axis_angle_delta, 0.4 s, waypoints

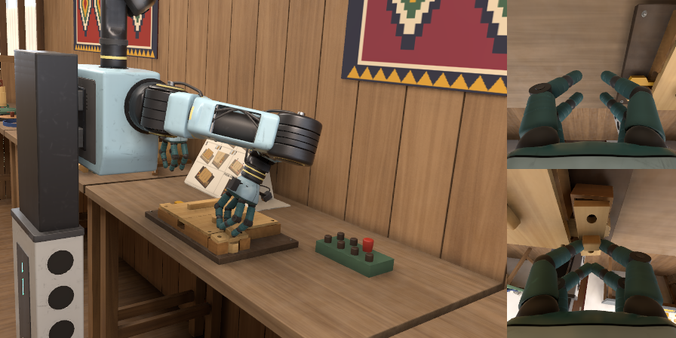R 279 -175 882, -43 10 -90, 3 -99 -12, 17, tips 18 -16 130, 19 17 131, -19 5 127, -19 -5 126. L 381 299 934, 0 0 -100, 0 -100 0, 25, tips 18 20 131, 19 -21 131, -19 -21 131, -19 21 131. Base. Camera -431 -1203 1313, 59 78 -22, 80 -59 6

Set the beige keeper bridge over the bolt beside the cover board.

right position: 0.2 0.6 -0.4; rotation: -1.00 0.02 0.00 7.6; gripper: 0.2; thumb: 0.1 2.5 -1.1; index: 0.0 -3.9 -2.5; middle: 0.0 -2.4 -1.7; ring: 0.0 2.4 -1.7
left position: 0.0 0.0 0.0; rotation: 0.51 0.86 -0.03 0.8; gripper: 2.4; thumb: 0.0 0.0 0.0; index: 0.0 0.0 0.0; middle: 0.0 0.0 0.0; ring: 0.0 0.0 0.0
base: -0.1 0.0 0.0
